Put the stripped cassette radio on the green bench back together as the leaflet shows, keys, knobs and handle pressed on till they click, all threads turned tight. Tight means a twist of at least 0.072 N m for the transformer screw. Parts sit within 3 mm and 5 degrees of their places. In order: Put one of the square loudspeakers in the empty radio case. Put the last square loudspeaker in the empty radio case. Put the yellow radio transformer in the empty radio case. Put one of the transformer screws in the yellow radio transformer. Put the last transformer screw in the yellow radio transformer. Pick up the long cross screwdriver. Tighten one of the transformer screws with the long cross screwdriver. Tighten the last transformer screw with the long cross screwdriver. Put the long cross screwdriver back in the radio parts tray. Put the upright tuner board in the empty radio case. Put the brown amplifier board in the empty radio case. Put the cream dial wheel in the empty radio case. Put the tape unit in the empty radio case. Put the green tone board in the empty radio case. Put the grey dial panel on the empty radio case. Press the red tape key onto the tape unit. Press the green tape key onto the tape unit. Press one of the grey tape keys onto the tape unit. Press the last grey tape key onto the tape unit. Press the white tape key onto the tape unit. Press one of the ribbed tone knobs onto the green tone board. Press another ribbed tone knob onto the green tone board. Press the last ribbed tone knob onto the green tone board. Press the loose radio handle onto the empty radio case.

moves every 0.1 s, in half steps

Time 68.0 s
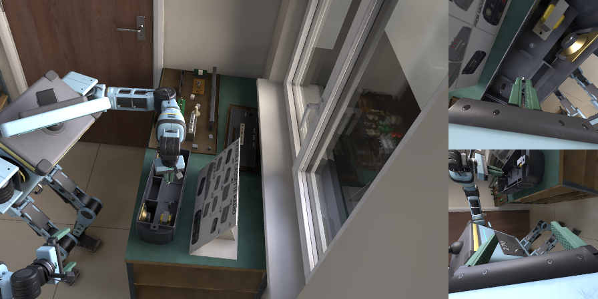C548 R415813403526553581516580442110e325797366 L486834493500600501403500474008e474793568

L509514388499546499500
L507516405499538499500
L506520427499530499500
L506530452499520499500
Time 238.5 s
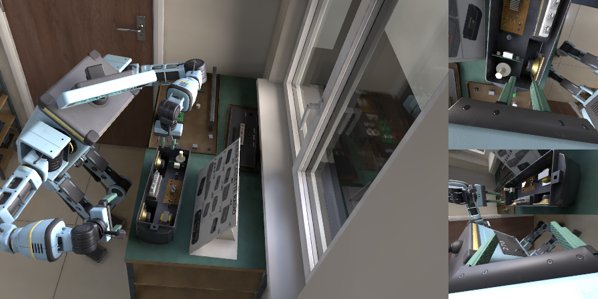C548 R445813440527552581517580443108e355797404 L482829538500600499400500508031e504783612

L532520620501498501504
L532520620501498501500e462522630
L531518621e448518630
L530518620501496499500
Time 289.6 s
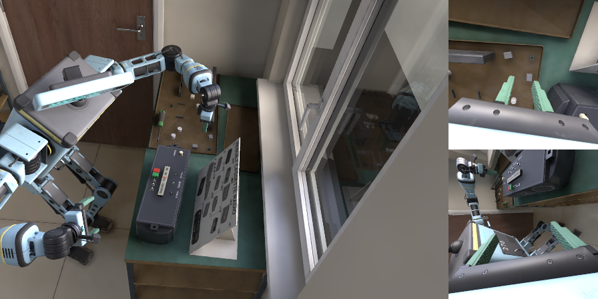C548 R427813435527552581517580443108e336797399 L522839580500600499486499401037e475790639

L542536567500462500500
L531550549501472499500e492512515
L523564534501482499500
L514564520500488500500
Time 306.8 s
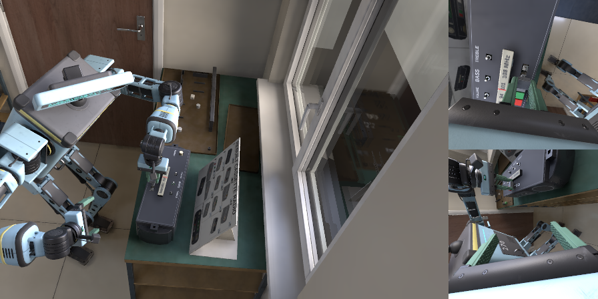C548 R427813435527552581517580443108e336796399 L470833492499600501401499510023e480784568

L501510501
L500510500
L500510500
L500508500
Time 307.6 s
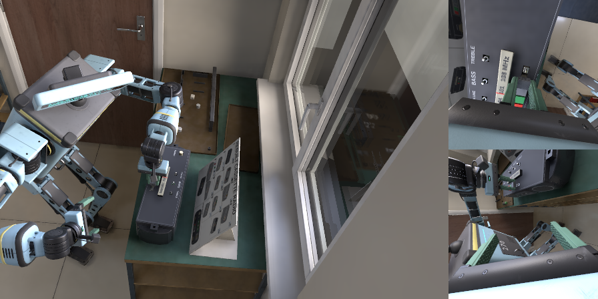C548 R427813435527552581517580443108e336796399 L470837492499600501401499510023e481786568

L500504500
hold
hold
L500504500
L500508500
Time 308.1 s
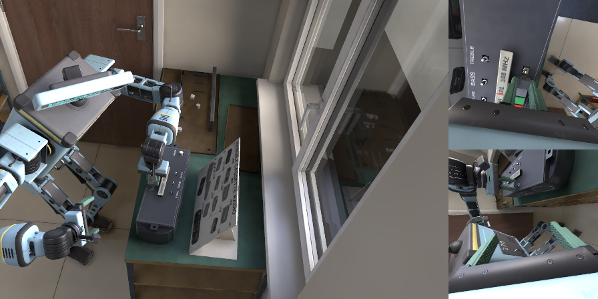C548 R427813435527552581517580443108e336796399 L470838492499600501401499510023e481786568

L500512500
L500512500
hold
hold
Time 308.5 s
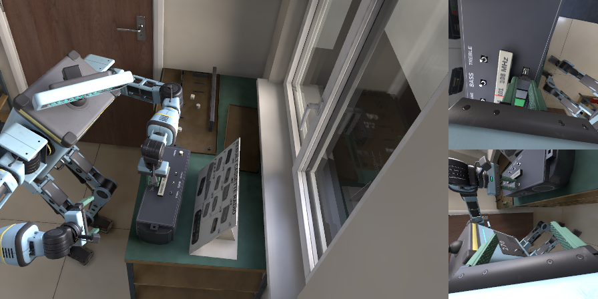C548 R427813435527552581517580442108e336796399 L470839492499600500400499510023e481787568

L501502501
L501498501
hold
L500498500
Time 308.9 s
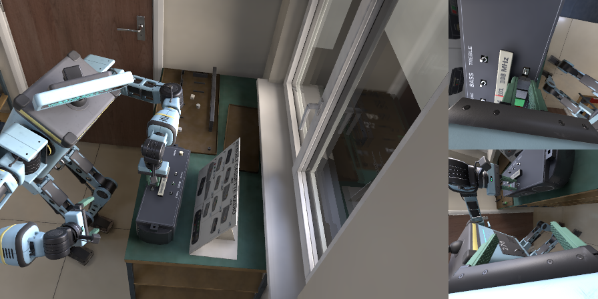C548 R427813435527552581517580443108e336796399 L470839492499600500401499510023e481787568

hold
hold
L500498500500502500510
L500498500500502500508
hold
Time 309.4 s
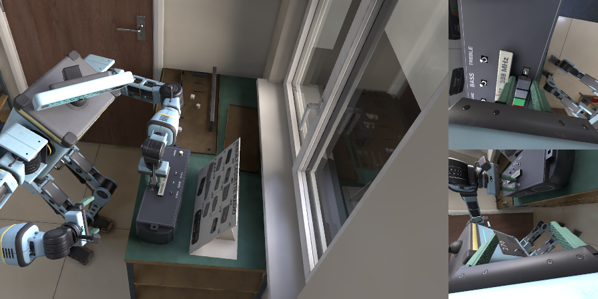C548 R427813435527552581517580443108e336796399 L470838492499600500401499511031e481787568

hold
L499490501500498500500
L500474503
L502462513500496500500
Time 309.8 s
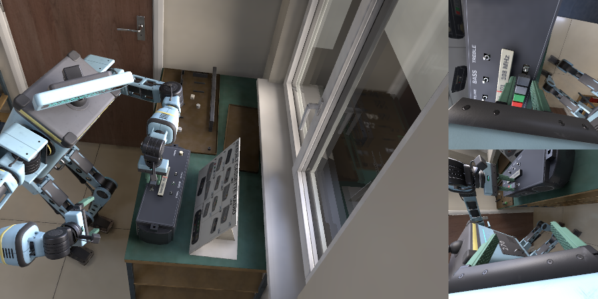C548 R427813435527552581517580443108e336796399 L470835493499600500400499510031e481785568

L506462524500494500500
L510472543500490500500
L512486562500484500500
L517498583500478500503
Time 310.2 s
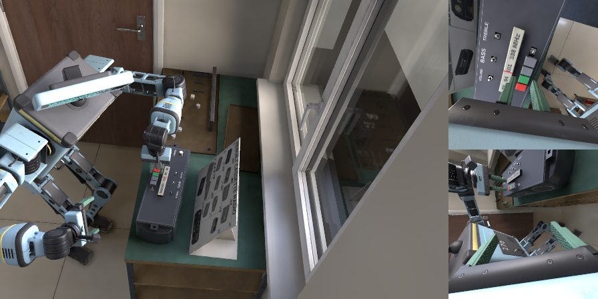C548 R427813435527552581517580443108e336796399 L472830504500600500400500500031e483782577

L521508602500474500500
L524512618501472501500e512506618
L524514623501470501500e503504623
L524514623501468501504e493508625
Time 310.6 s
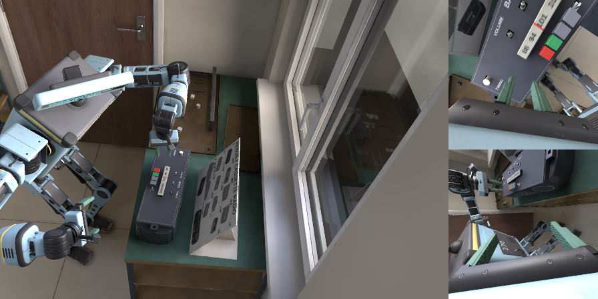C548 R427813435527552581517580443108e336796399 L478832529500600500402500478038e486784602

L524514620501468501500e484514623
L524514620501468501500e473512621
L524512623501470501500
L524514623501470501503
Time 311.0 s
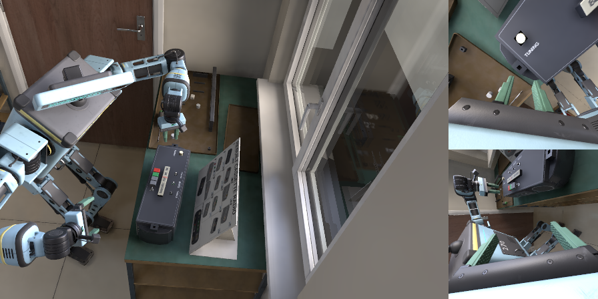C548 R427813435527552581517580443108e336796399 L483835555499600499410499456041e480787629

L525512622501468499500
L525514622501468499500
L525512622501470501500
L525512622501470501504
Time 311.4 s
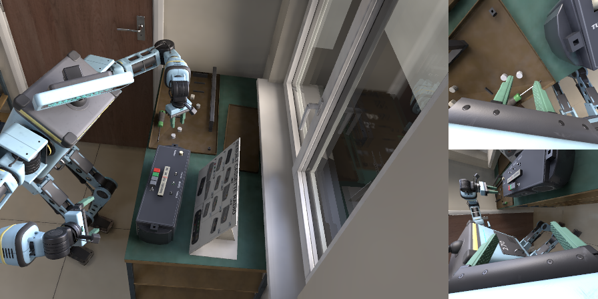C548 R427813435527552581517580443108e336796399 L488838579499600499421499438041e466792652

L524514623501468499500
L524514623501468499500
L524512620500470500500
L524512620501470501504
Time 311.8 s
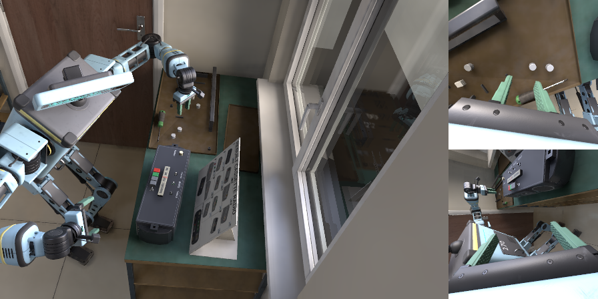C548 R427813435527552581517580443108e336796399 L494841609499600499440499420049e448795668

L525514622503468500500
L525514622501468499500
L524512620501470499500
Re499500501 L524512620501470499503e457510518
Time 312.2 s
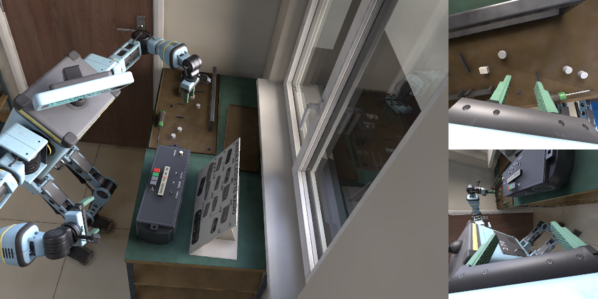C548 R427813435527552581517580443108e336796399 L499844635500600500461500408052e435797675

L524514620500470500500
L522514608500472500500
L518516588503478500500
L514524566503484500500
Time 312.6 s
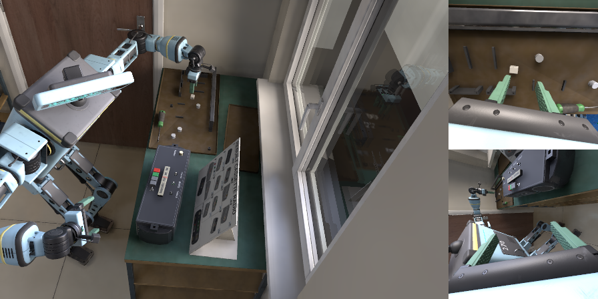C548 R427813435527552581517580442108e336796399 L503847657500600499479499402052e429798677

L508536545501488499500
L506542527501492499500
L503540511
L500530503
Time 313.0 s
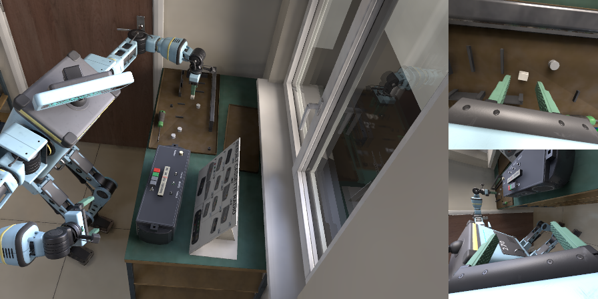C548 R427813435527552581517580443108e336796399 L504856662500600500484500401052e429798677

L500514500
hold
hold
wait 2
L499506499500498500494
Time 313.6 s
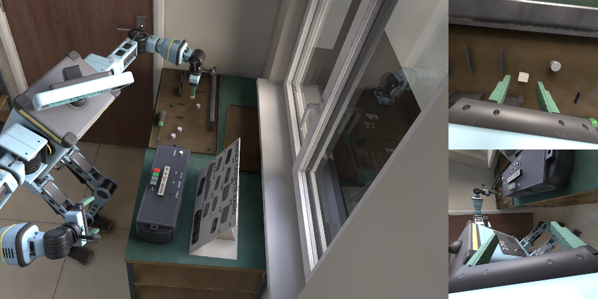C548 R427813435527552581517580443108e336796399 L504857662500600500484500401052e429798677

L496516499500496500485
L494528500500494500500
L494538500
L496538499500498500500
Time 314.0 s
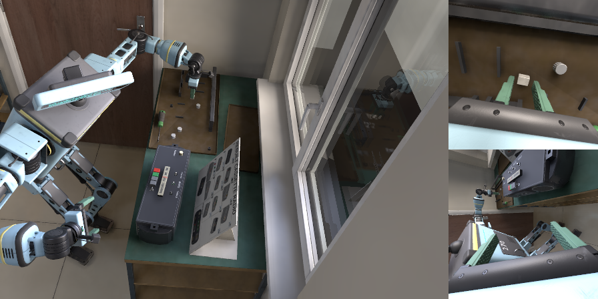C548 R427813435527552581517580443108e336796399 L503863662500600500487500401037e428798677

L499532499
L500518500
L500506500
hold
hold
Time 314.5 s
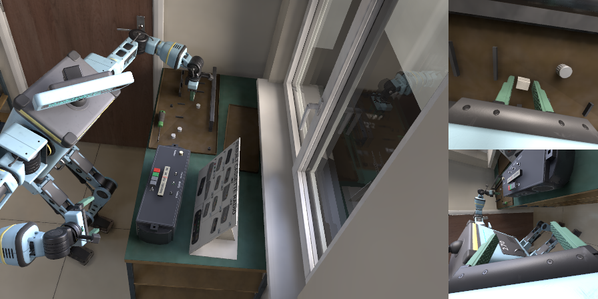C548 R427813435527552581517580443108e336796399 L503867661500600500487500401037e429798677

L500500500500500500478
hold
hold
hold
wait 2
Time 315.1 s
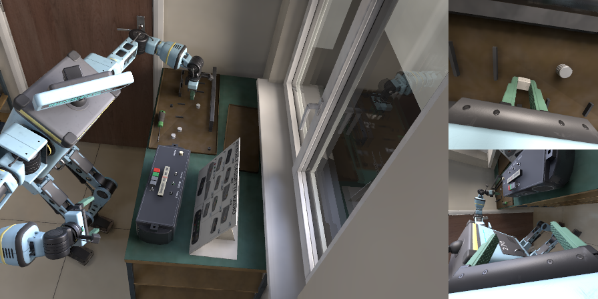C548 R427813435527552581517580443108e336796399 L503867661500600500487500401023e429798677

L500480500
L500460497
Re499500501 L497448489500502500500e493506502
L496448478500506500500
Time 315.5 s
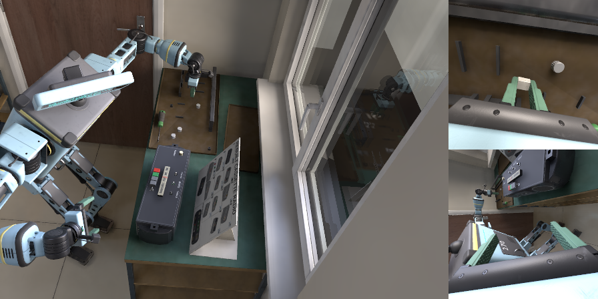C548 R427813435527552581517580443108e336796399 L503860661500600500487500401023e428799677

L493454459500510500500
L491466441499514501500
L485474417499520501500
L481480398500526500500
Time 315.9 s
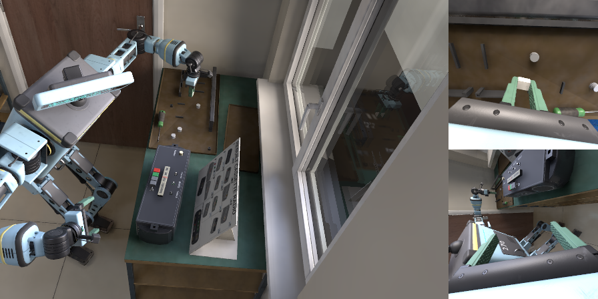C548 R427813435527552581517580443108e336796399 L501851648500600500476500403023e429798677

L479480385500530500500
L478480381499530501500
L476478380499530501500
L477478378499530501500
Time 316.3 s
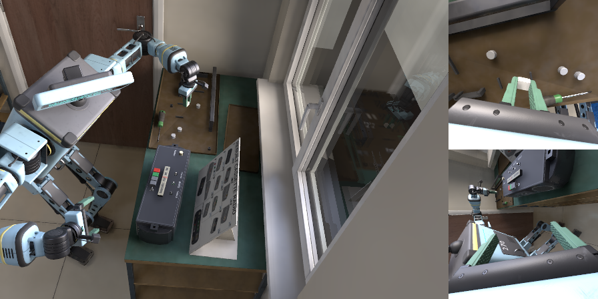C548 R427813435527552581517580443108e336796399 L496847622500600500455500411023e438797673

L478480381499530501500
Re499500501 L478480381499530501500e574484456
L477478378500530500500e578478446
L477476378500530500500e581478436
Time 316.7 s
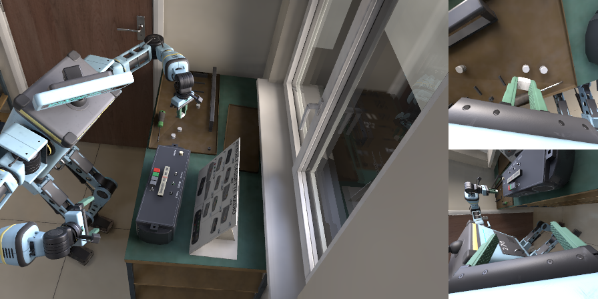C548 R427813435527552581517580442108e336796399 L491842596500600500436500423023e454794664

L476480380499530501500e579482426
L478480381499530501500e575480419
L479478379497532500500e571476408
L479478379499532499500
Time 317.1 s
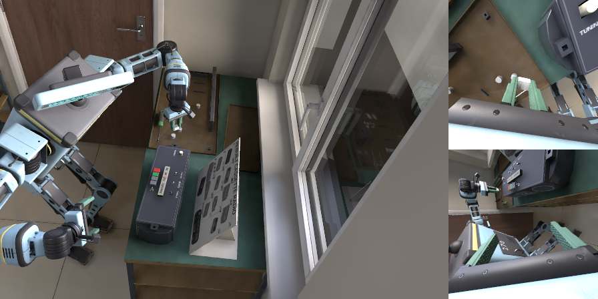C548 R427813435527552581517580442108e336796399 L486838570500600500420500440023e471789645

L478480381500530500500
L476480380499530501500
L478478381499530501500e539476384
L478478381499530499500
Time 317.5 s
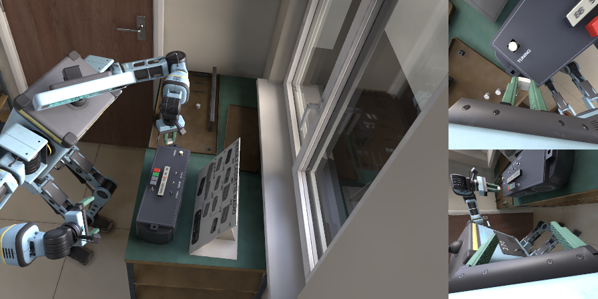C548 R427813435527552581517580442108e336797399 L481834547499600500409499458023e483785620

L478478381499530499500
L478478381497530500500
L478480381499530501500
L478480381500530500500e490484376
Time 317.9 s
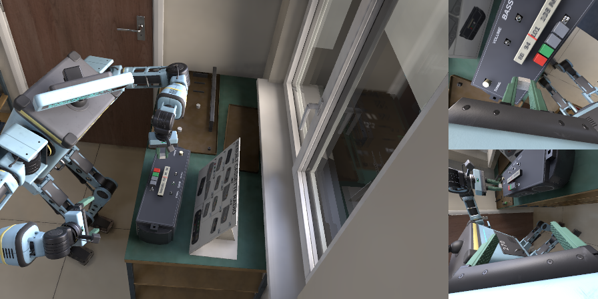C548 R427813435527552581517580442108e337797399 L476829521499600500402499480023e485782594

L479480382499530499500e481482384
L481482389497528497500
L483490407499524499500
L487498430499518499500
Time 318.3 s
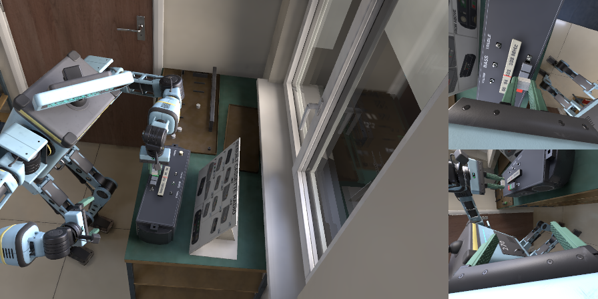C548 R427813435527552581517580443108e336796399 L471825494499600501400499503023e480779570

L493514451497512500500
L497530468497508500500
L499538483500504500500
L500534494
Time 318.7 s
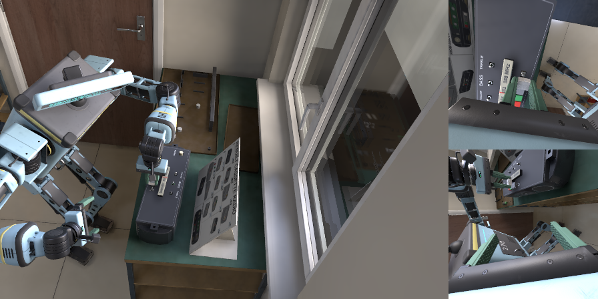C548 R427813435527552581517580442108e336796399 L470829486499600500401499510023e478782562

L501520499
L501508501
hold
hold
L500500500
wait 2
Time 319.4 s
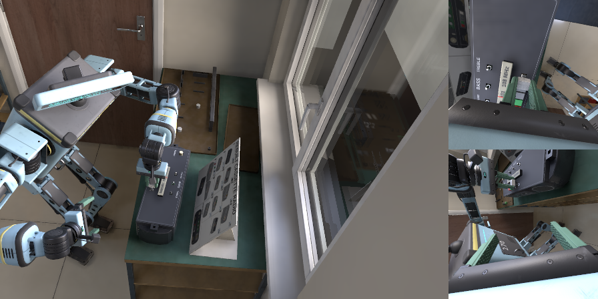C548 R427813435527552581517580443108e336796399 L470833486499600500401499510023e478784562

L500504500
L499508501
L499510501
L499510501
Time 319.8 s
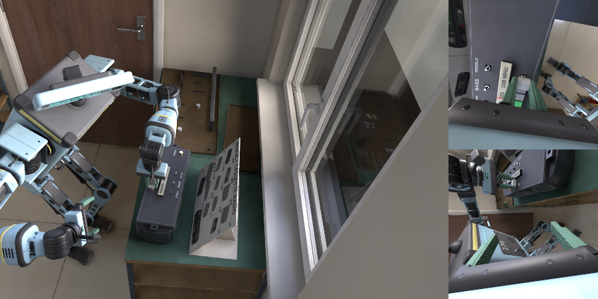C548 R427813435527552581517580443108e336796399 L470834486499600500401499510023e478784563

L499510501
L500510500500500497500
L500508500
L499508499
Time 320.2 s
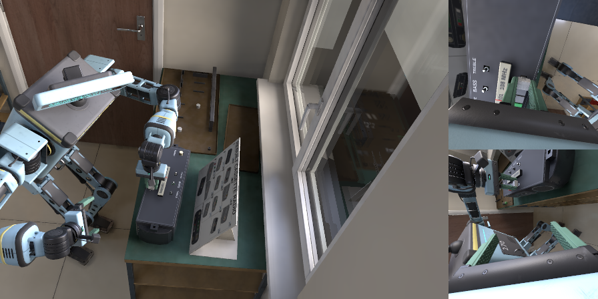C548 R427813435527552581517580443108e336796399 L470836486500600500401500510023e478785563

L500508500
L500508500
L500506500
L500504500
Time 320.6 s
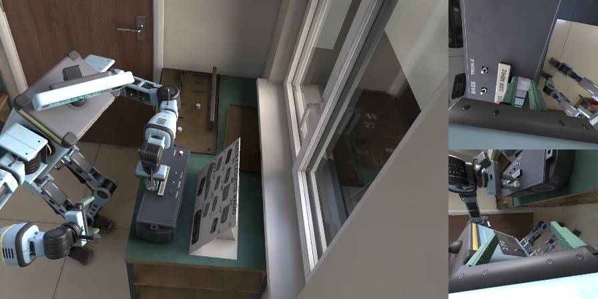C548 R427813435527552581517580443108e336796399 L470838486500600500401500510023e478786563

hold
hold
hold
L500504500
L500508500
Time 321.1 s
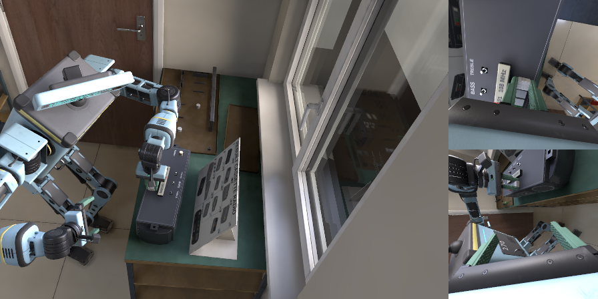C548 R427813435527552581517580443108e336796399 L470838486500600500401500510023e478786563

L500510500
L500512500
hold
hold
L500504500
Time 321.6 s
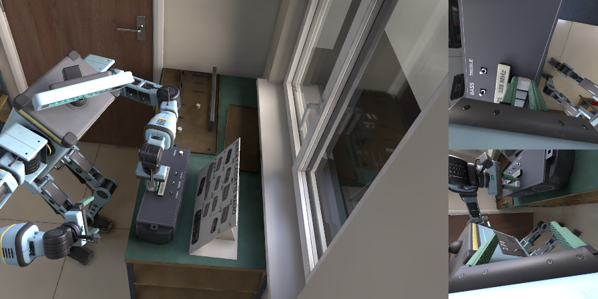C548 R427813435527552581517580443108e336796399 L470839486500600500400500510023e479787563

L500500500
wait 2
L500500500500500500510
L500500500500500500508
hold
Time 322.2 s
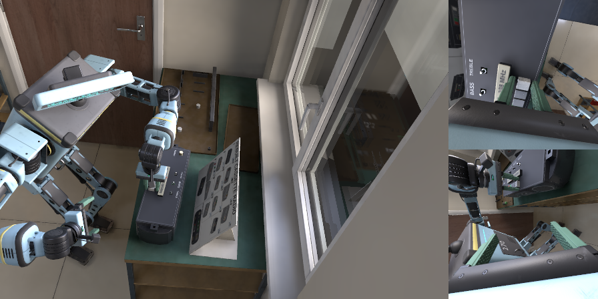C548 R427813435527552581517580443108e336796399 L470839486500600500400500510033e479787563

hold
L499490501
L502472504
L505460512500498500500
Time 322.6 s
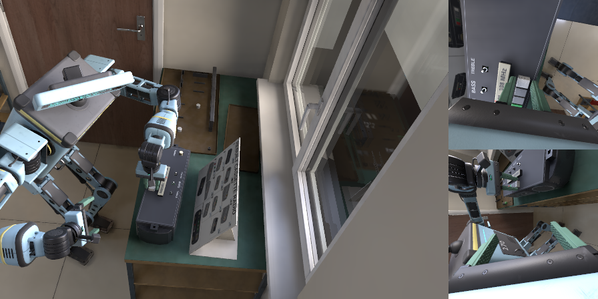C548 R427813435527552581517580443108e336796399 L470836487500600500401500510031e479785563

L507462525500492500500
L511472542500488500500
L516488563501482501500
L522500584501476501503
